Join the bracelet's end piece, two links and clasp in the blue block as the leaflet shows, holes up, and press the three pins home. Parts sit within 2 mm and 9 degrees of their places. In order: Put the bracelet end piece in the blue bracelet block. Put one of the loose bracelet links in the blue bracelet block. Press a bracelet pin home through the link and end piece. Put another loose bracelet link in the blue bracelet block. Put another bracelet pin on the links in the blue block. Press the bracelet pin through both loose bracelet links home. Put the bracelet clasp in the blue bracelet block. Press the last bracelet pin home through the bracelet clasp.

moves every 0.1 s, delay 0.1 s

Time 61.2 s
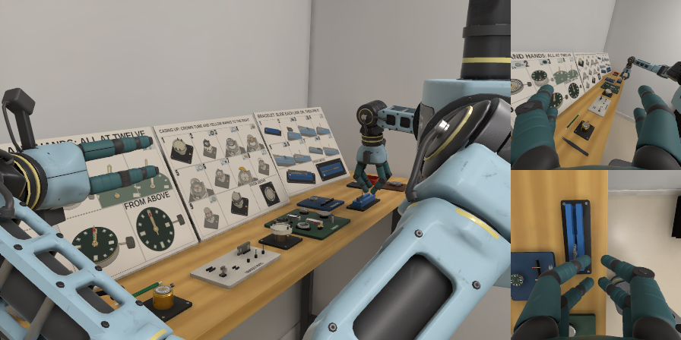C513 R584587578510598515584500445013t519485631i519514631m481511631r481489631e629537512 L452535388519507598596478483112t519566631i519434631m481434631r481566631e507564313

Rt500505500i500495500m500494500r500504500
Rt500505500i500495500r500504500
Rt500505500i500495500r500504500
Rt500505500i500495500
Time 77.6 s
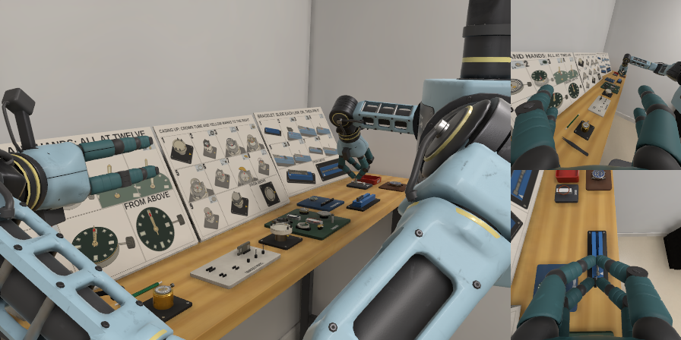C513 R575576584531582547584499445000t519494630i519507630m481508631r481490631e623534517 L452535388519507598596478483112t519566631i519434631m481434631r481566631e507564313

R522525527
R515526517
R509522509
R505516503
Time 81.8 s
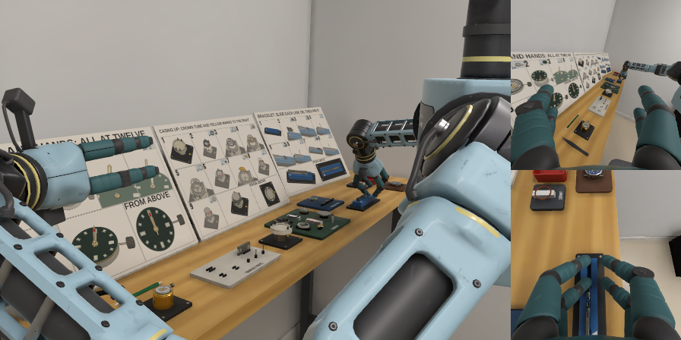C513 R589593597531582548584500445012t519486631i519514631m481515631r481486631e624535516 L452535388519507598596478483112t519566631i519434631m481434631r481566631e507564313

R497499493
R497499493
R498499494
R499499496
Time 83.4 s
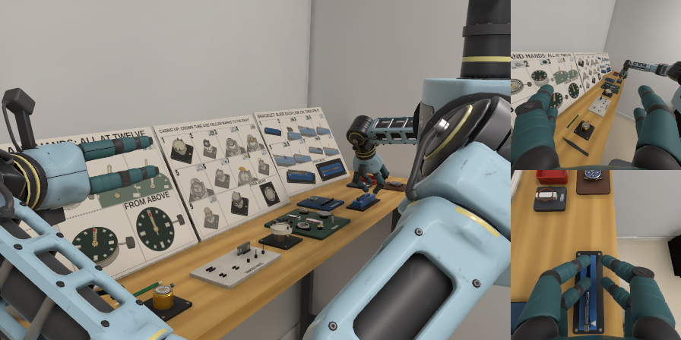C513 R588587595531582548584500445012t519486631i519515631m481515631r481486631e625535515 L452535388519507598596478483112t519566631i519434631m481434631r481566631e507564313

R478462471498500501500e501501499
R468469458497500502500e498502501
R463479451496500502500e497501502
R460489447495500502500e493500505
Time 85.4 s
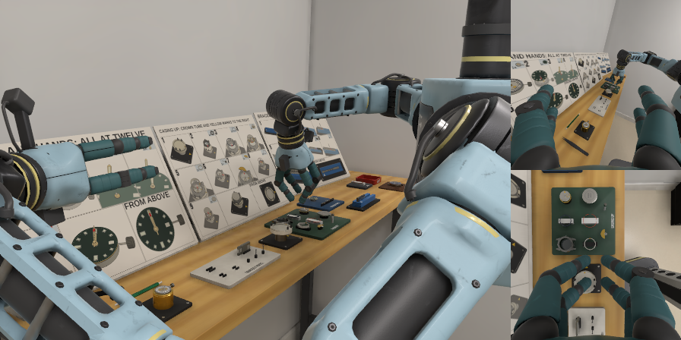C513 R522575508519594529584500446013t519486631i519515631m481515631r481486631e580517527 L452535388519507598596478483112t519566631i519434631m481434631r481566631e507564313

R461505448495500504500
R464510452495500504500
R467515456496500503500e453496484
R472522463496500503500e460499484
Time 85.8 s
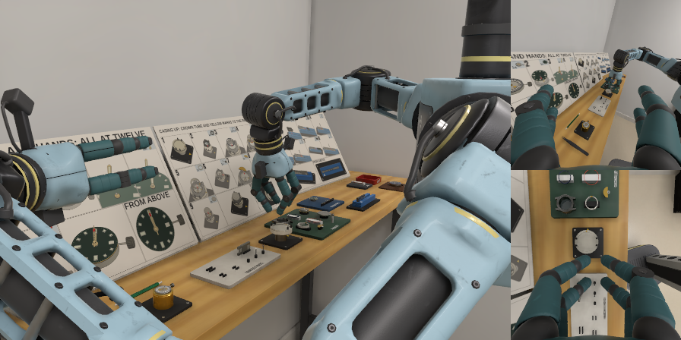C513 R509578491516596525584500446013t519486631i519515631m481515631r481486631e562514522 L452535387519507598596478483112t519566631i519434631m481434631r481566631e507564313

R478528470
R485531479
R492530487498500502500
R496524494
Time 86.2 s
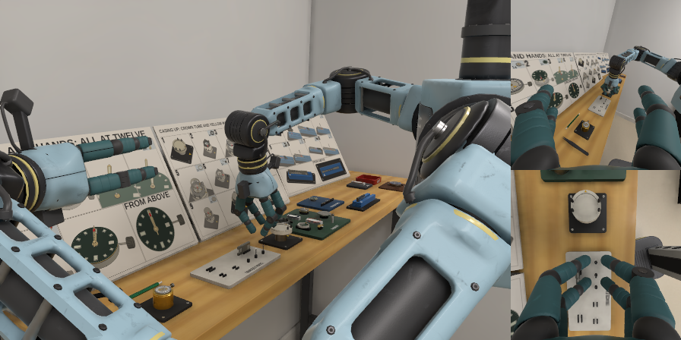C513 R503588483515596522584500446013t519486631i519515631m481515631r481486631e552516518 L451535387519507598596478483112t519566631i519434631m481434631r481566631e507564313

R499517498
R501509499
hold
hold
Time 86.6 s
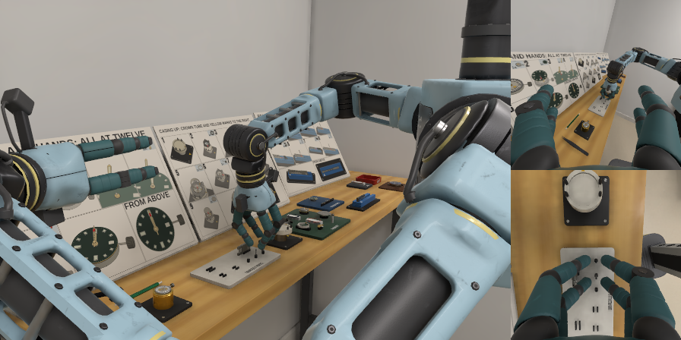C513 R502593482514597521584500446013t519486631i519515631m481515631r481486631e551518517 L452535387519507598596478483112t519566631i519434631m481434631r481566631e507564313

hold
hold
hold
R501500501
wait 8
R502504500
R502508500
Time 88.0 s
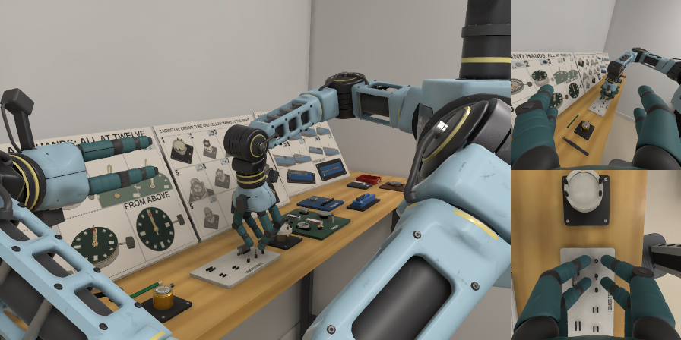C513 R502593482514597521584500446013t519486631i519515631m481515631r481486631e551518517 L452535387519507598596478483112t519566631i519434631m481434631r481566631e507564313

R501511500
R501510500
R501506500501500500500
R501503500
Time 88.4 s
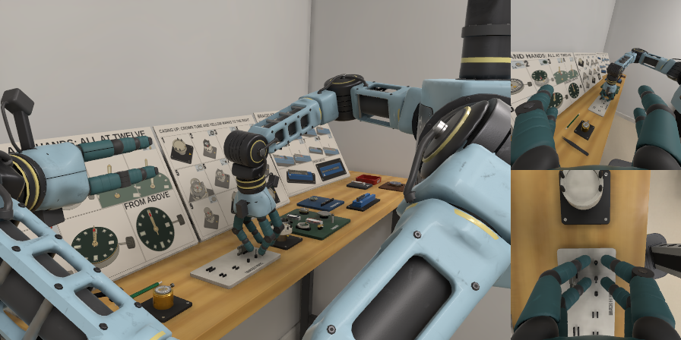C513 R502596482514597521584500446013t519486631i519515631m481515631r481486631e551519517 L452535387519507598596478483112t519566631i519434631m481434631r481566631e507564313

hold
hold
hold
Rm500493500r500506500
hold
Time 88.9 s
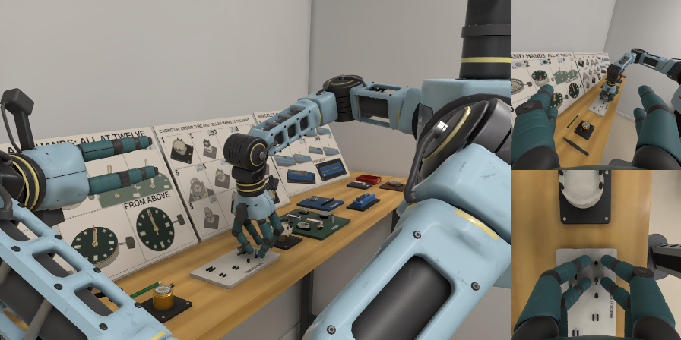C513 R502597482514596522584500446013t519486631i519515631m481515632r481486631e550519517 L452535387519507598596478483112t519566631i519434631m481434631r481566631e507564313

hold
hold
hold
Rm500499499r500501500
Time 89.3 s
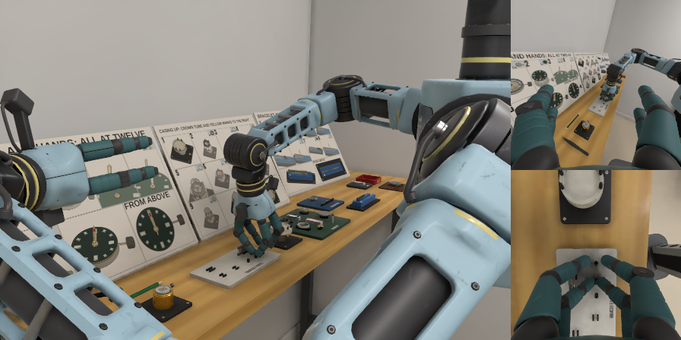C513 R502597482514596522584500446013t519486631i519515631m481508632r481491631e550519517 L452535387519507598596478483112t519566631i519434631m481434631r481566631e507564313

hold
Rm500499498
hold
Rm500499499
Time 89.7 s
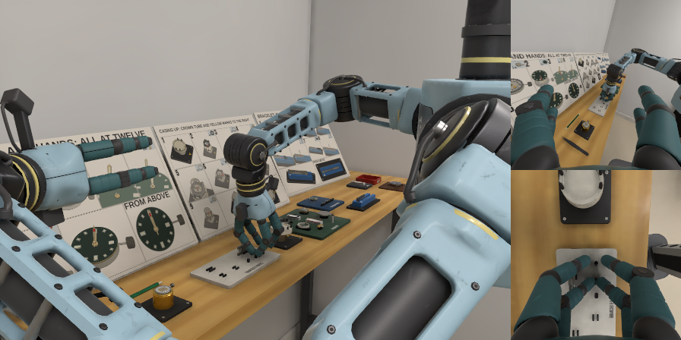C513 R502597482514596522584500446013t519486631i519515631m481508631r481491631e550519517 L452535387519507598596478483112t519566631i519434631m481434631r481566631e507564313

Rr500501499
Rm500499501r500502499
hold
Rm500498502r500502499
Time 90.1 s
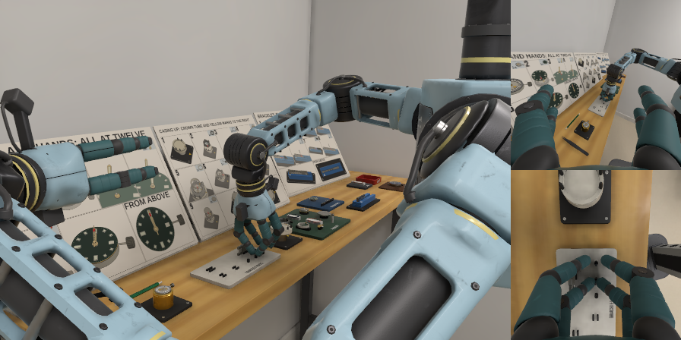C513 R502597482514596522584500446013t519486631i519515631m481508631r481492631e550519517 L452535387519507598596478483112t519566631i519434631m481434631r481566631e507564313

hold
R501499500r500502500
R501498500m500498499
R501496500m500498498
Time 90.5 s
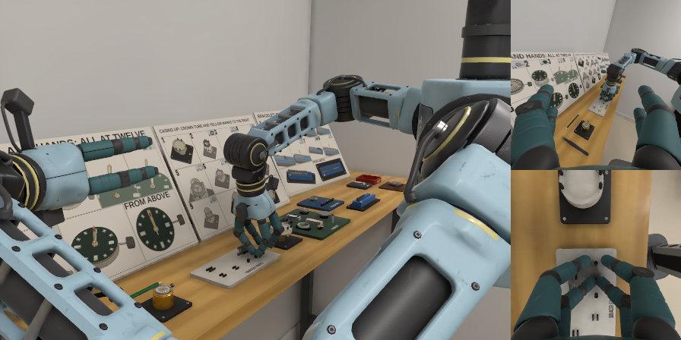C513 R502597482514597522584500446013t519486631i519515631m481508633r481492631e550519517 L452535387519507598596478483112t519566631i519434631m481434631r481566631e507564313

R501494500m500502498
R501492500
R501488500
R501485500m500498500r500499500
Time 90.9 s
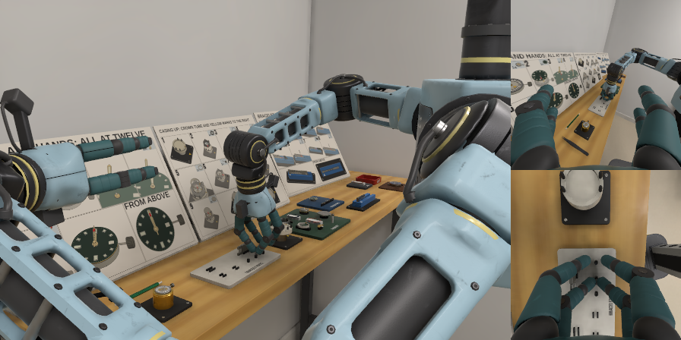C513 R502595482514597522584500446013t519486631i519515631m481510631r481493631e551518517 L451535387519507598596478483112t519566631i519434631m481434631r481566631e507564313

R501485500
R501488500m500498500
R501492500
hold
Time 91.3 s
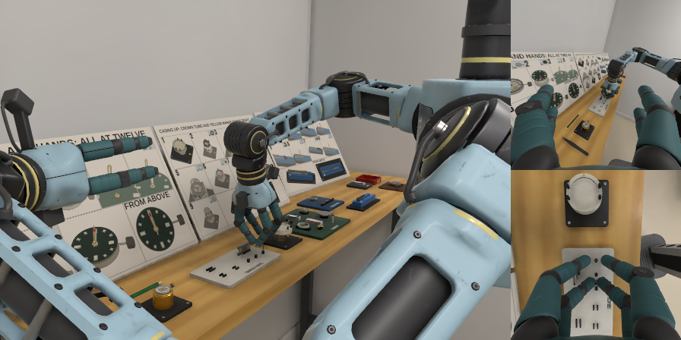C513 R502590482514597522584500446013t519486631i519515631m481509631r481492631e552517517 L452535387519507598596478483112t519566631i519434631m481434631r481566631e507564313

hold
hold
R502495501
R503489502
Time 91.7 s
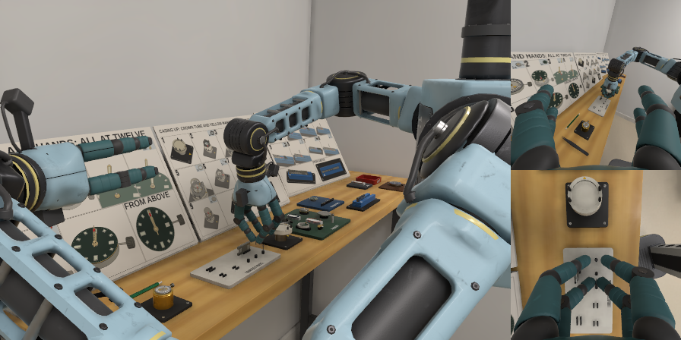C513 R502589482514596522584500446013t519486631i519515631m481508631r481491631e552517518 L452535387519507598596478483112t519566631i519434631m481434631r481566631e507564313

R506479507
R512473514
R521471527
R530474538e545495517
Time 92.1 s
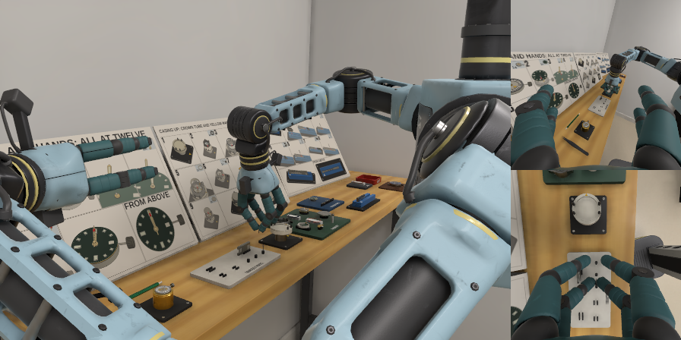C513 R505581487513597522584501446013t519486631i519515631m481508631r481491631e558514521 L451535387519507598596478483112t519566631i519434631m481434631r481566631e507564313

R537481547
R540488551
R542495553500500499500
R542498554
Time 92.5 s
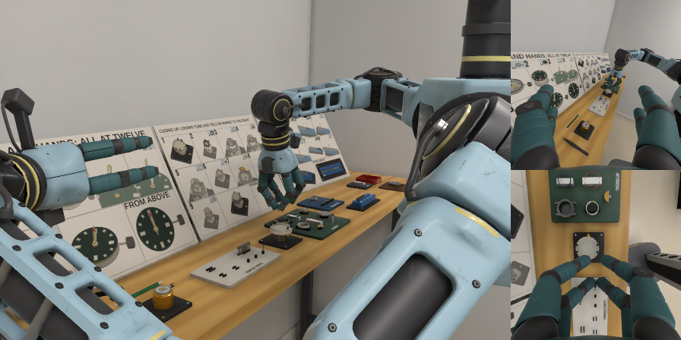C513 R518576504513597521584501446013t519486631i519515631m481508631r481491631e579517527 L452535387519507598596478483112t519566631i519434631m481434631r481566631e507564313

R542500554
R542500553
R542500553
R542500554
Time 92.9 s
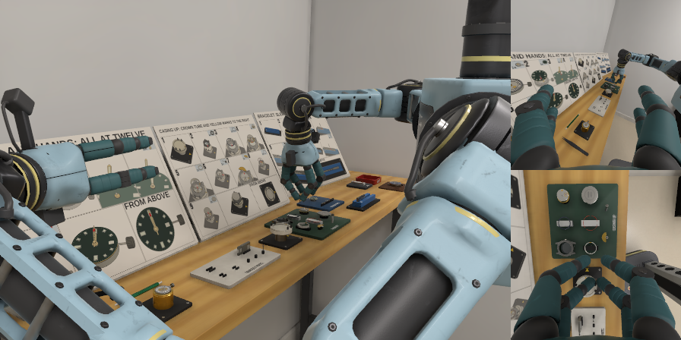C513 R531576522513597521584500446013t519486631i519515631m481508631r481491631e599524527 L452535388519507598596478483112t519566631i519434631m481434631r481566631e507564313

R542500554e542520487
R543500554e537519486
R542500554e531518486
R542500554e527515486
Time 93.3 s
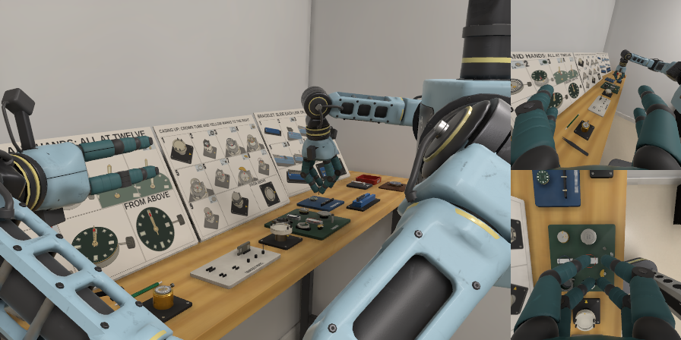C513 R545576541513597521584500446013t519486631i519515631m481508631r481491631e613531522 L452535388519507598596478483112t519566631i519434631m481434631r481566631e507564313

R542500553e523511487
R543500553e518508489
R543500553e514506491
R542499553e509504494
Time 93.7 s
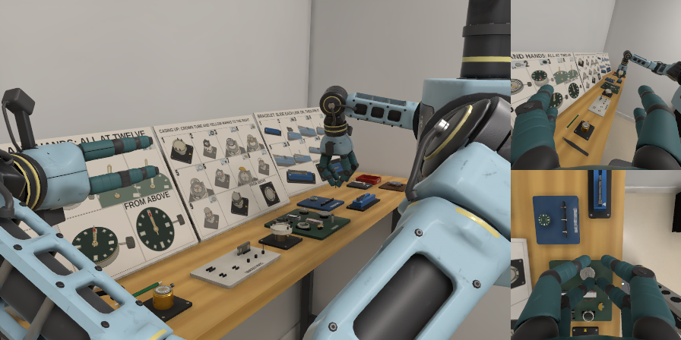C513 R557576558514597521584500446013t519486631i519515631m481508631r481491631e619534519 L452535388519507598596478483112t519566631i519434631m481434631r481566631e507564313

R541500553e506501496
R541501552e502499499
R539504549e499498501
R537508546e496498503
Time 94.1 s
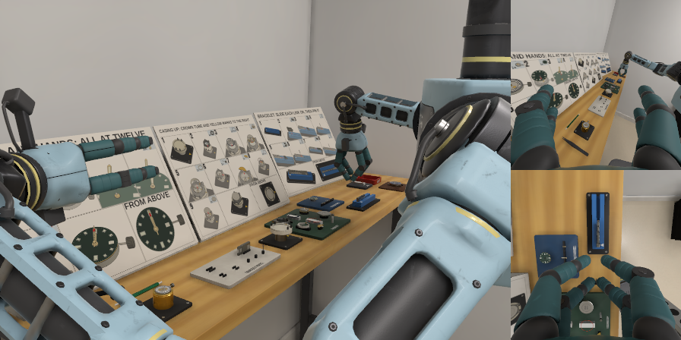C513 R572577579514597520584500446013t519486631i519515631m481508631r481491631e622534518 L452535388519507598596478483112t519566631i519434631m481434631r481566631e507564313

R532514540
R528520534
R521523525
R514524516
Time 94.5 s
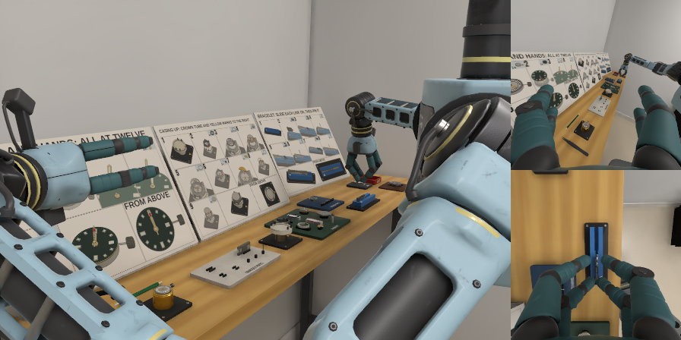C513 R581583591514597520584499446013t519486631i519515631m481508631r481491631e620533519 L452535388519507598596478483112t519566631i519434631m481434631r481566631e507564313

R507519508
R504514503
R502507501
hold
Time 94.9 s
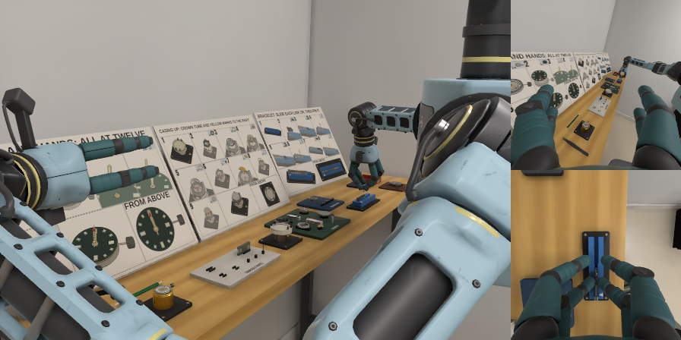C513 R583589594514597521584500446013t519486631i519515631m481508631r481491631e619533519 L452535388519507598596478483112t519566631i519434631m481434631r481566631e507564313

hold
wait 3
R500499498
R500498497
hold
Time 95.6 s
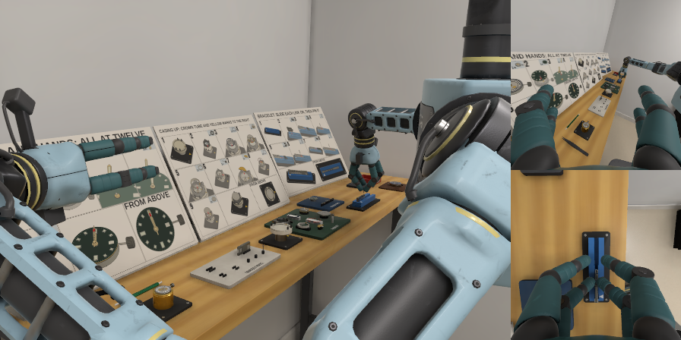C513 R583589594514597522584500446013t519486631i519515631m481508631r481491631e619533519 L452535388519507598596478483112t519566631i519434631m481434631r481566631e507564313

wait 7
R501500499
R501501499
R501502499500501500500
R500502499
